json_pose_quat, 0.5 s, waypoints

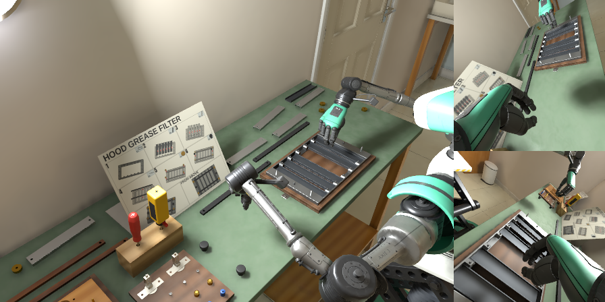R 490 -103 99, 0 0 -100, -8 100 0, 8, tips 15 35 125, 24 58 125, 7 59 126, -10 40 66, -21 39 59. L 471 405 155, 0 0 -100, -63 78 0, 8, tips 15 -35 124, 24 -58 125, 6 -59 125, -10 -40 66, -22 -39 59. Base. Camera -43 1034 991, 54 -57 -62, -72 -69 1
{"right": {"position": [0.490, -0.103, 0.099], "rotation": [0.002, -0.042, 0.999, 0.002], "gripper": 0.008, "thumb": [0.015, 0.035, 0.125], "index": [0.024, 0.058, 0.125], "middle": [0.007, 0.059, 0.126], "ring": [-0.010, 0.040, 0.066], "little": [-0.021, 0.039, 0.059]}, "left": {"position": [0.471, 0.405, 0.155], "rotation": [0.001, -0.334, 0.943, 0.002], "gripper": 0.008, "thumb": [0.015, -0.035, 0.124], "index": [0.024, -0.058, 0.125], "middle": [0.006, -0.059, 0.125], "ring": [-0.010, -0.040, 0.066], "little": [-0.022, -0.039, 0.059]}, "base": [0.000, 0.000, 0.000]}

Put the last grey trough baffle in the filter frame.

{"right": {"position": [0.490, -0.104, 0.103], "rotation": [0.001, -0.041, 0.999, 0.001], "gripper": 0.009, "middle": [0.007, 0.058, 0.126]}, "left": {"index": [0.024, -0.058, 0.126], "little": [-0.021, -0.039, 0.059]}, "base": [-0.002, -0.005, 0.009]}
